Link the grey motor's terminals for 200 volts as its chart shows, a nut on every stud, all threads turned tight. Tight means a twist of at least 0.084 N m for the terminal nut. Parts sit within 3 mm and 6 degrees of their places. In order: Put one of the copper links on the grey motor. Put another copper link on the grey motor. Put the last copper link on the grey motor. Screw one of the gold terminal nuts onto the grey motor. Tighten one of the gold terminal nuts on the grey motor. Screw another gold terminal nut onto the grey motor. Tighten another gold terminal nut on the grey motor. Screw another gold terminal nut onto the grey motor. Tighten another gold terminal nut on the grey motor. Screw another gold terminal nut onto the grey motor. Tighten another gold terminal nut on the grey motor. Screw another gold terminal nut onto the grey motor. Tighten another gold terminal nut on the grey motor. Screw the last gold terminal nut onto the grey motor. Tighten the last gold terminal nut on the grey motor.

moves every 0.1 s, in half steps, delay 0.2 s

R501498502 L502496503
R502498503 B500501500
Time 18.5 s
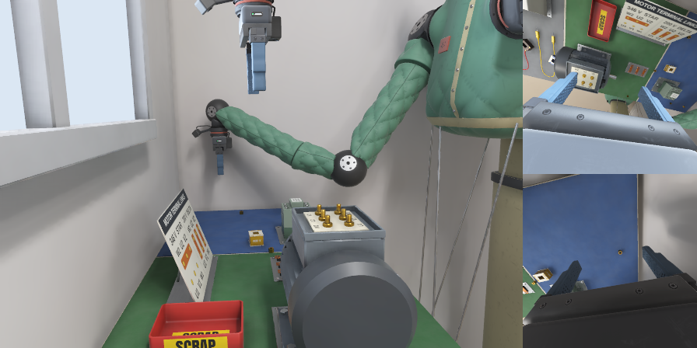C509 R462555598500600500491500600110e569546551 L497492424500600500491500600110e596451347

B499505500
B499510500
B498515500
B497520500
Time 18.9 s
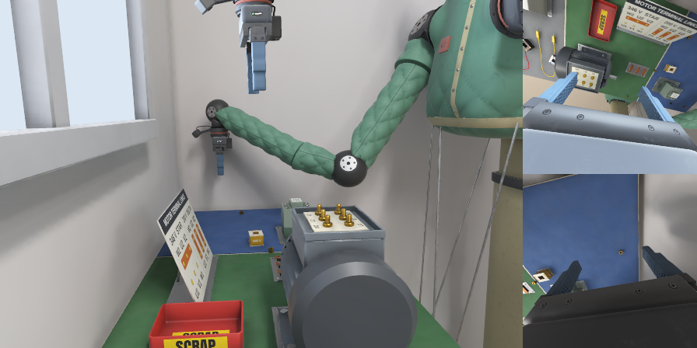C509 R462555598500600500491500600110e570546551 L497492423500600500491500600110e596451346

B497525500
B497529500
R501498502 B496533501
B495536501
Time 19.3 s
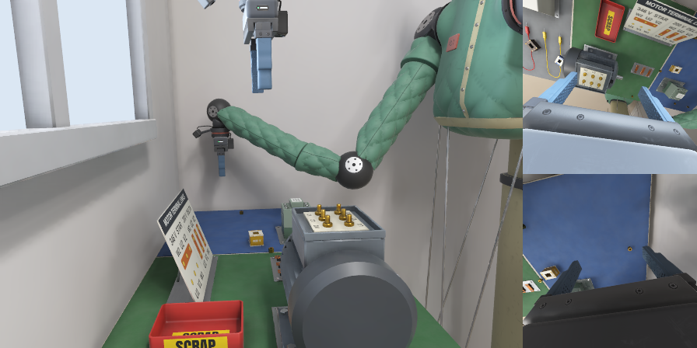C509 R464555588500600500491500600110e572546542 L499492413500600500491500600110e599451337

B495540501
B495543500
B494547501
L503498500 B494548501
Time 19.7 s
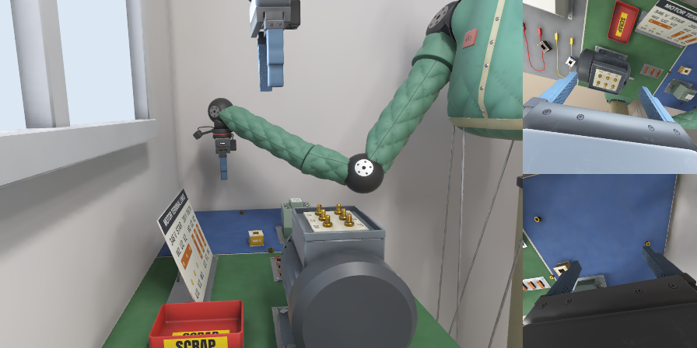C509 R467555571500600500491500600110e575546527 L503492397500600500491500600110e602451322

B494550501
B494551500
B493553501
B493554501
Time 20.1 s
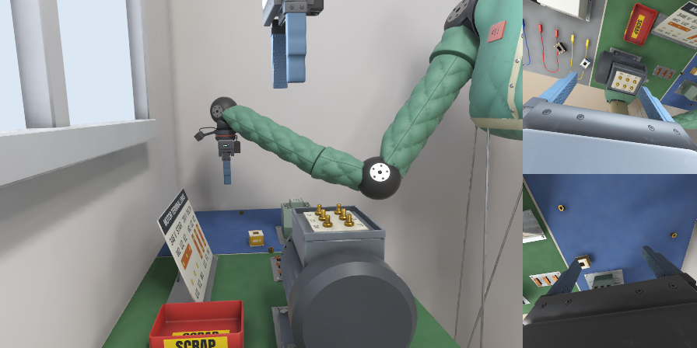C509 R472555550500600500490500600110e579546506 L508492375500600500490500600110e607451301

B493553501
B494552501
B494550500
B494549500
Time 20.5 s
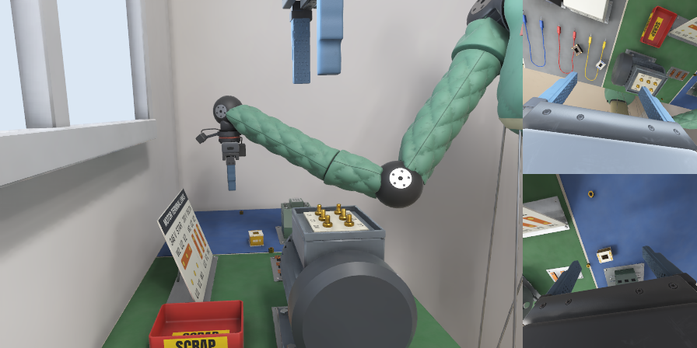C509 R477555527500600500490500600110e584546483 L513492352500600500490500600110e612451279

B494548501
B494545501
B494542501
B495539500
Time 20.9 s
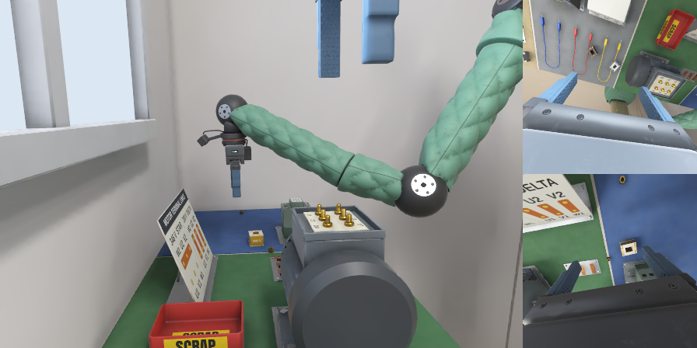C509 R481555506500600500490500600110e589546463 L518492332500600500490500600110e617451258

B496535500
B496531501
B497527500
B497522500
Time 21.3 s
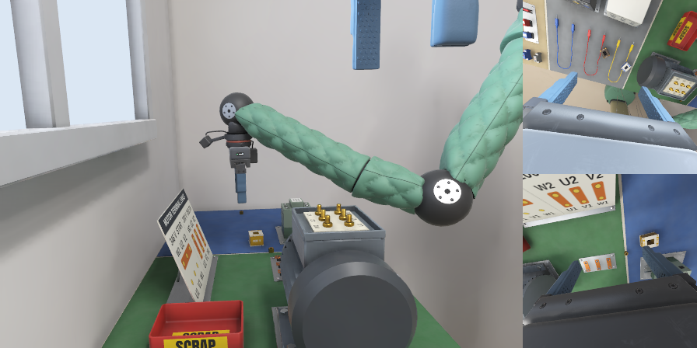C509 R485555490500600500490500599110e593546446 L522492315500600500490500599110e621451241

B498517500
B499513500
B499508500
hold
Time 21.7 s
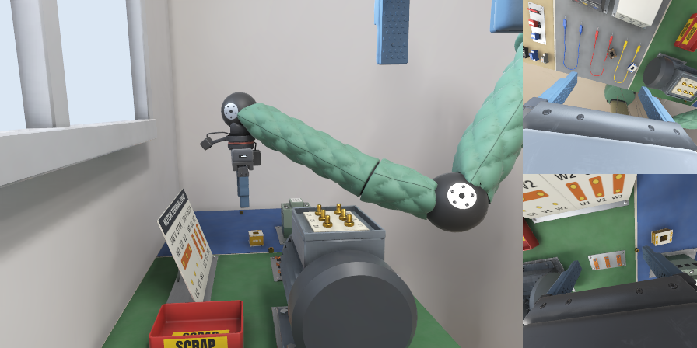C509 R487555481500600500490500599110e595546436 L524492307500600500490500599110e623451231

hold
hold
hold
hold
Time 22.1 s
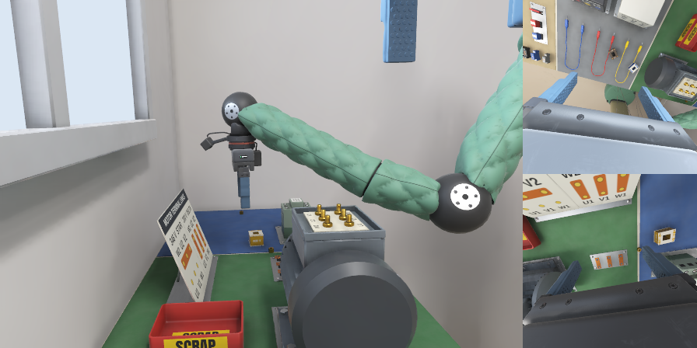C509 R487555480500600500490500599110e595546434 L524492305500600500490500599110e624451229

hold
hold
R501494504
R496488508501498504500
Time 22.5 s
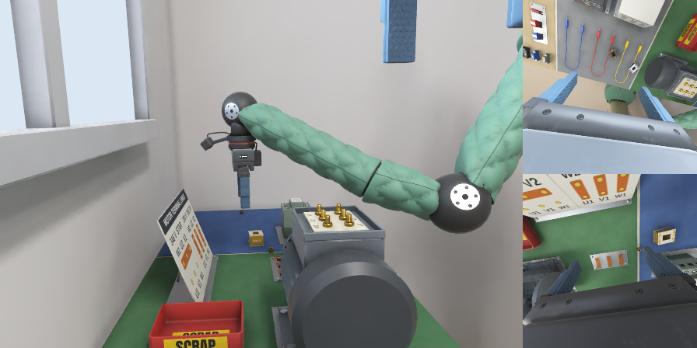C509 R487555479500600500490500599110e595546433 L524492305500600500490500599110e624451229

R490482510502496506500e489498523
R485476511500494507500e486502532
R482470513502490509500e484500536
R480464510503488510500e486500538
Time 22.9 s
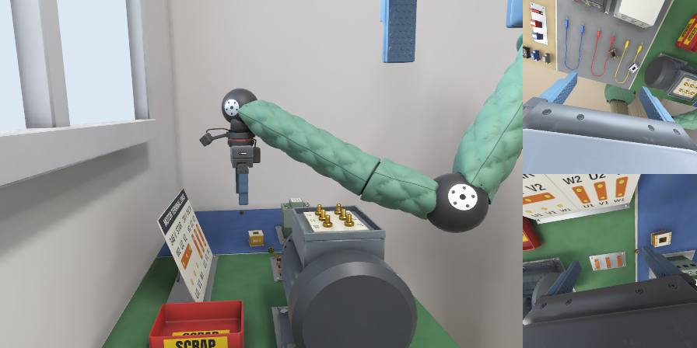C509 R486552481497600501488498599110e595546435 L524492305500600500490500599110e624451229

R477458512504488512500e486500545
R475456511503486515500e486502552
R474450509505484516500e487500559
R478448507503482515500e485500563
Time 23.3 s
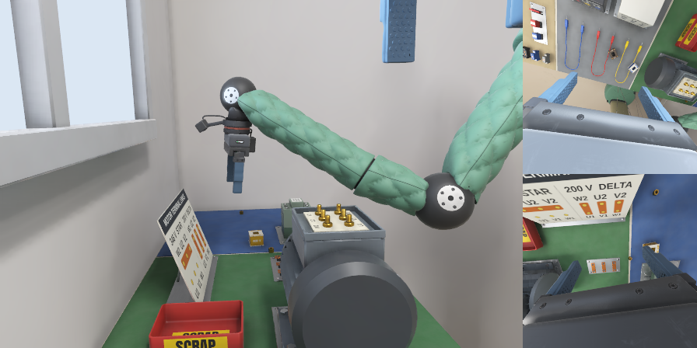C509 R481545483489599503480495598110e593547444 L524492305500600500490500599110e624451229

R480450503505480514500e484498566
R479450498506476515500e486498572
R481450494505474514500e487494577
R487456489505472511500e489492580
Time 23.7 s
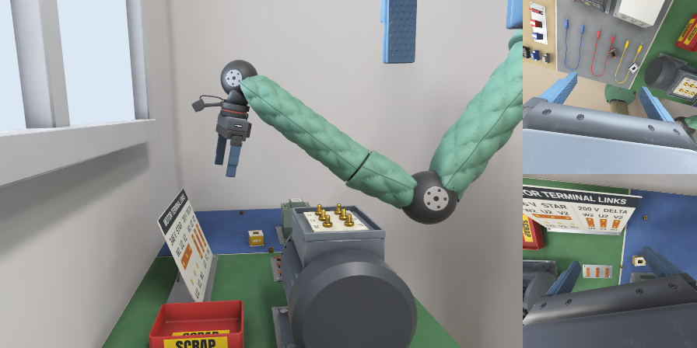C509 R475534483478597505466487593110e592548457 L524492305500600500490500599110e624451229

R491460484508470511500e490490582
R495464476508468511500e492490583
R499470471509464508500e492486588
R505480469508462504500e494482586
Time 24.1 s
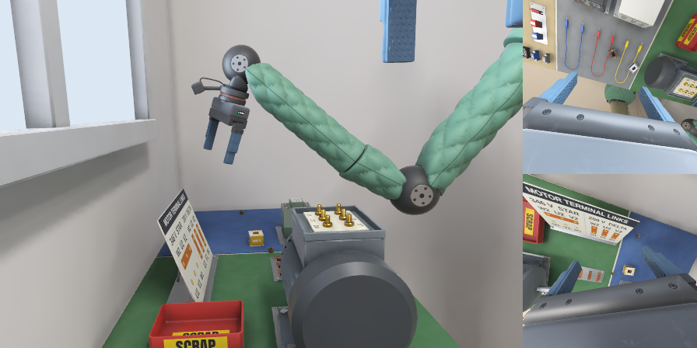C509 R472525480468595505449478583110e591548475 L524492305500600500490500599110e624451229

R514488468510462503500e497480587 L502496503
R521498467508462501500e500480584
R528510467508462497500e500478582
R535520470508462494500e502474580
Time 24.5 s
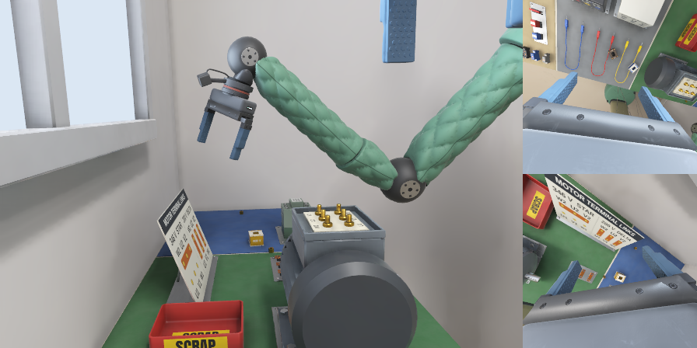C509 R473522472464593503429471564110e591546495 L524492305500600500490500599110e624451229

R540526473507464492500e505472578
R545534477505466489500e506470575
R551540482505468486500e508470571
R555544487507470485500e509472566
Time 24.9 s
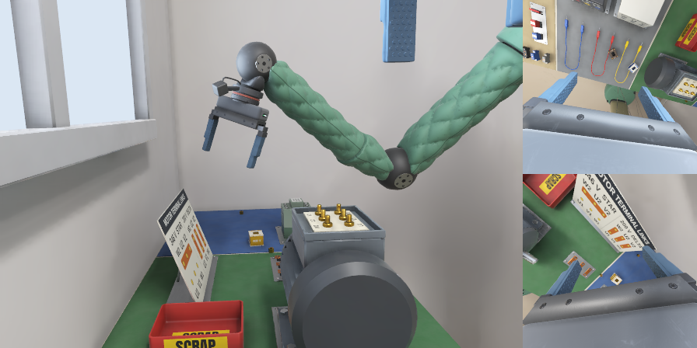C509 R481527466468595500413471541110e594541514 L524492305500600500490500599110e624451229

R557546493505472486500e508472561
R558546497504474485500e509472556
R557544500503476483500e508472548
R555542504503480483500e506474542
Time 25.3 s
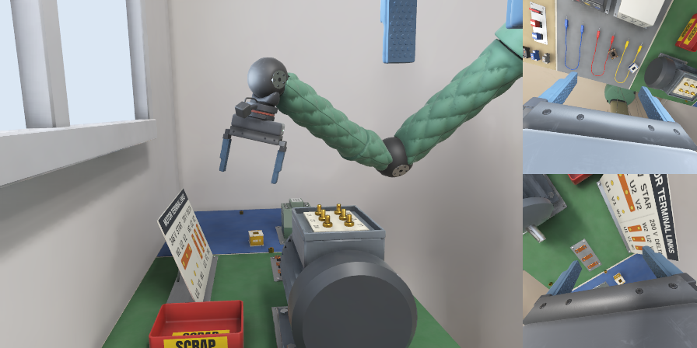C509 R492538463479598499404479519110e597535530 L524492305500600500490500599110e624451229

R553540508501484484500e507478537
R550534508502486486500e506480532
R546530508501488487500e503480525
R540526510501490487500e503484520
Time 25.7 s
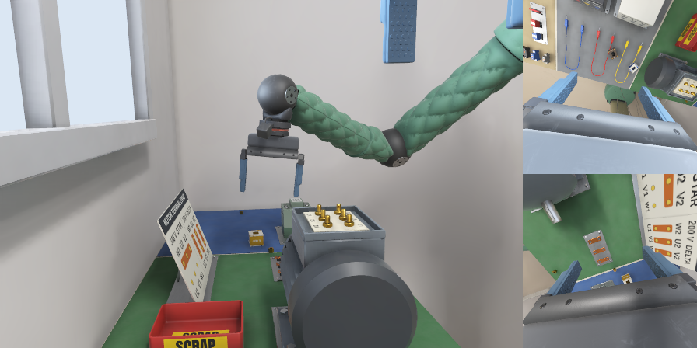C509 R504547463491600499401491505110e601530542 L524492305500600500490500599110e624451229

R533520511500492490500e501488514
R524514509501494494500e499492508
R516508505501496494500e496496501
R510502503500498497500
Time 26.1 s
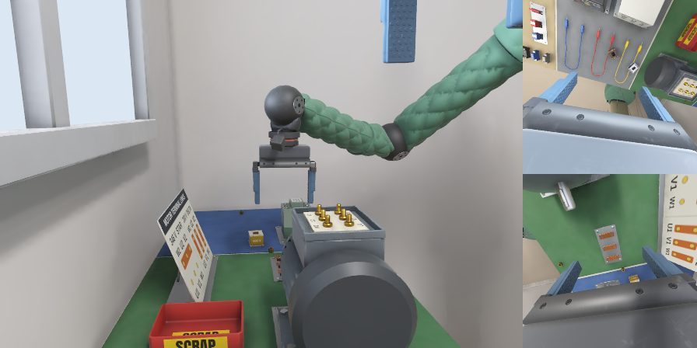C509 R511553465498600500400498498110e603526548 L524492305500600500490500599110e624451229

hold
hold
hold
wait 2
R504496502
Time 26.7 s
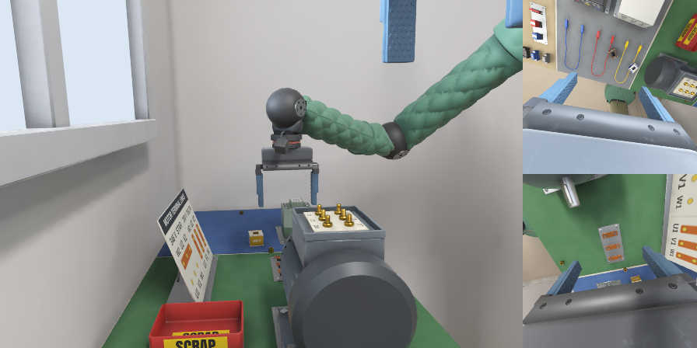C509 R513554465500600500400500496110e604525550 L524492305500600500490500599110e624451229

hold
R502496503
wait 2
R503468500500500500460e475468511
R503436500498500501460e459432528
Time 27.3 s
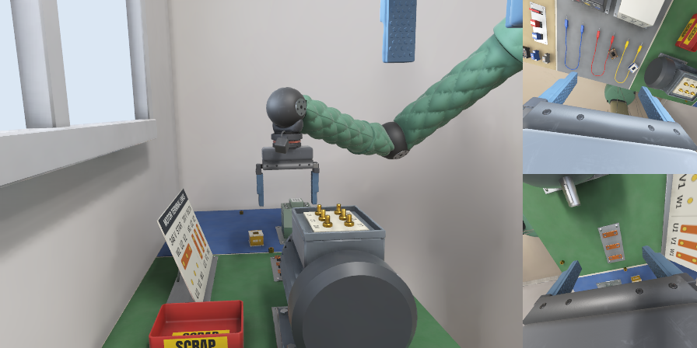C509 R513553465500600500400500496110e604525550 L524492305500600500490500599110e624451229

R500406503498500501460e448406538
R502404503500500500460e447396536
R502456503e466426525
R504524502e489478505
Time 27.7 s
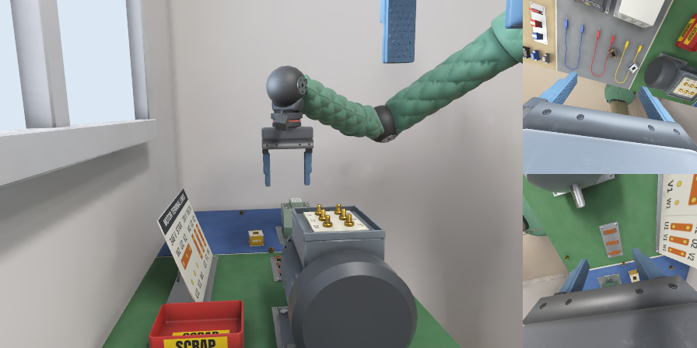C509 R513539465499600500400499496067e598512556 L524492306500600500490500599110e624451229

R503570500
R501586502
R501590502
R501588502
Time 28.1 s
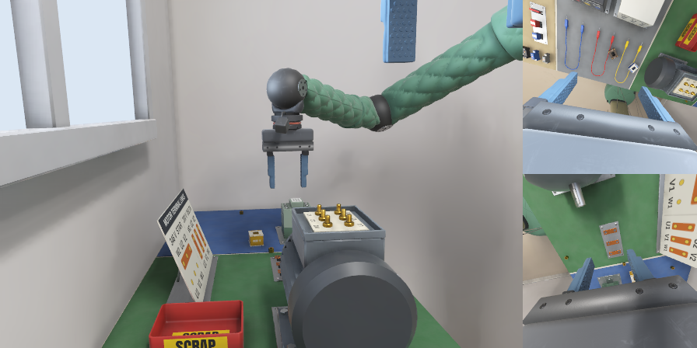C509 R513546465500600500400500496060e596504561 L524492305500600500490500599110e624451229

R503586500
R503590500
R503578500498500501500
R503572500
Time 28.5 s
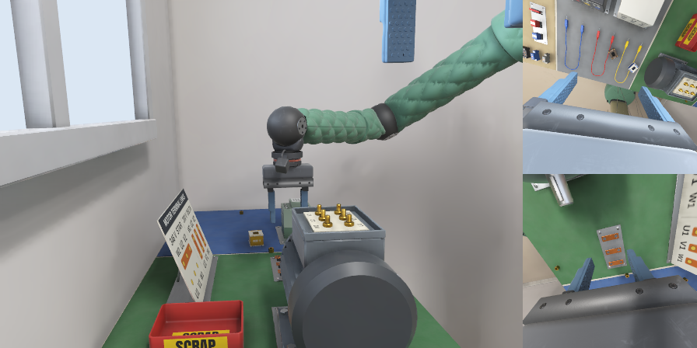C509 R513566465500600500400500496060e599510559 L524492306500600500490500599110e624451229

R501556502e507536475
R501546502e505534474
R503536500e502524479
R503528500
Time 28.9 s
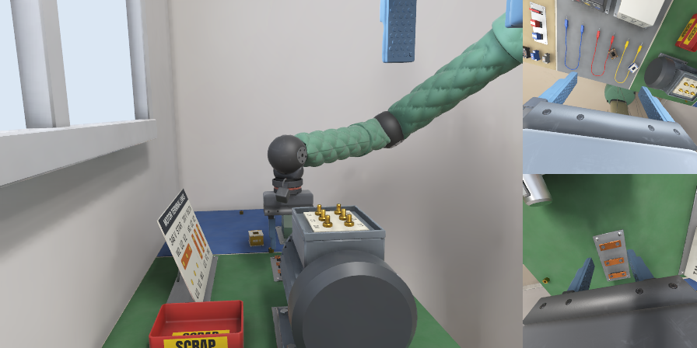C509 R513581465500600500400500496060e602517556 L524492306500600500490500599110e624451229

R503516500
hold
hold
R498512501
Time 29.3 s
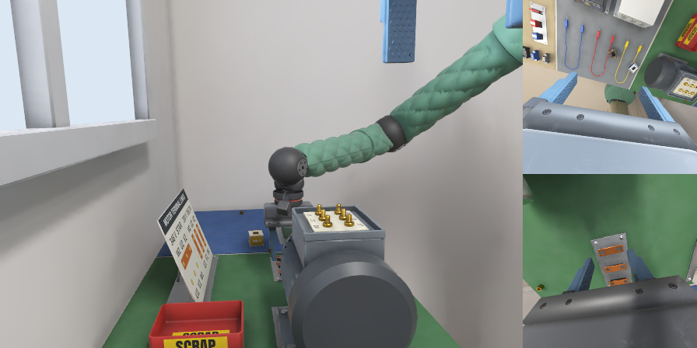C509 R513586465500600500400500496060e604520554 L524492306500600500490500599110e624451229

R497524500500502500500
R499528498
R500522500
R503518500
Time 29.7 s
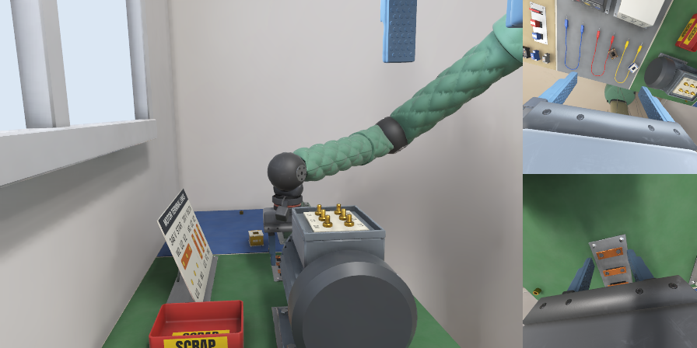C509 R513590465500600500400500497060e604521553 L524492305500600500490500599110e624451229

R503512500
R503506500
R501500502500500500483
hold
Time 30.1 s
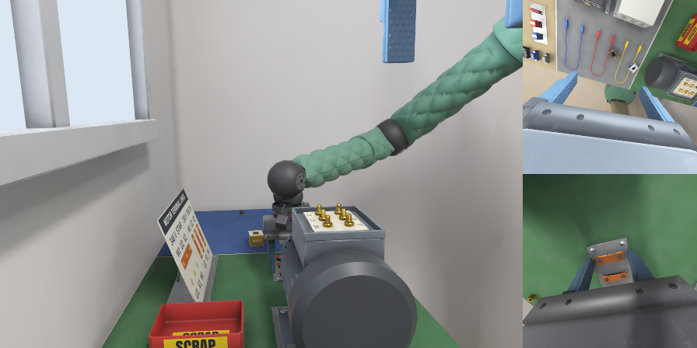C509 R513594465500600500400500497060e604522552 L524492305500600500490500599110e624451229

hold
hold
hold
hold
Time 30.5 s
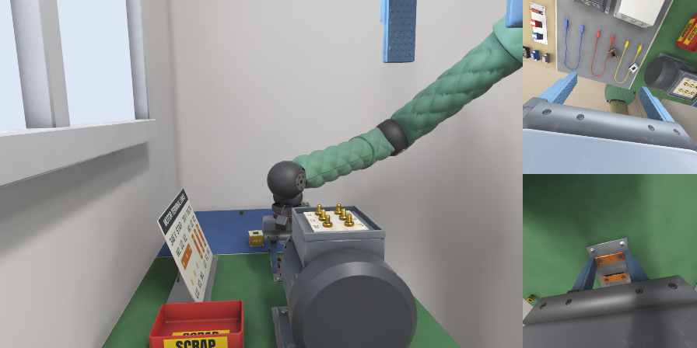C509 R513594465500600500400500497049e604523552 L524492305500600500490500599110e624451229

R503498500500500500492
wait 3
R501464502
R503428500
R502400496
R506390488
R506390481
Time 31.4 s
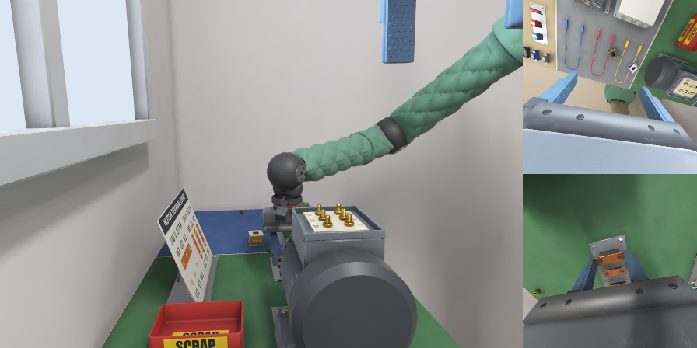C509 R513587465500600500400500497049e603520554 L524492306500600500490500599110e624451229

R508398474
R510406463
R513410453
R516418444
